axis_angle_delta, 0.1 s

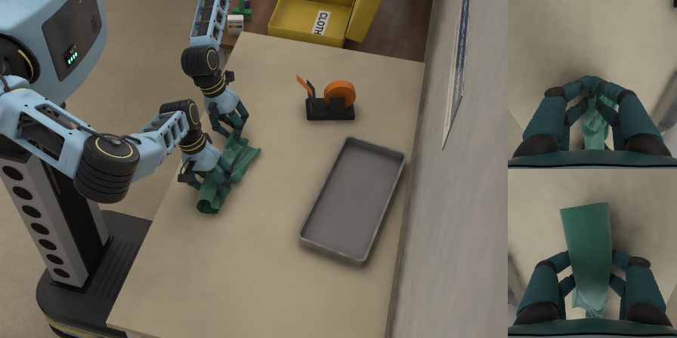R 414 -47 21, 32 -2 -95, -95 4 -32, 16, tips 19 -16 131, 19 16 131, -19 16 131, -19 -16 131. L 411 128 30, 37 -2 -93, 93 -4 37, 0, tips 19 2 130, 19 -7 132, -19 -9 133, -19 5 133. Base. Camera 750 -859 1145, -18 61 -77, 96 28 0

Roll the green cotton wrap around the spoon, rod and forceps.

right position: -0.4 0.0 0.1; rotation: 0.04 1.00 0.01 4.5; gripper: 2.3; thumb: 0.0 -0.3 0.0; index: 0.0 0.5 0.0; middle: 0.0 0.7 0.0; ring: 0.0 -0.4 0.0
left position: -0.2 0.1 -0.1; thumb: 0.0 -0.2 -0.5; index: 0.0 1.3 -1.2; middle: 0.0 1.4 -1.1; ring: 0.0 -1.3 -1.2
base: 0.0 0.0 0.0
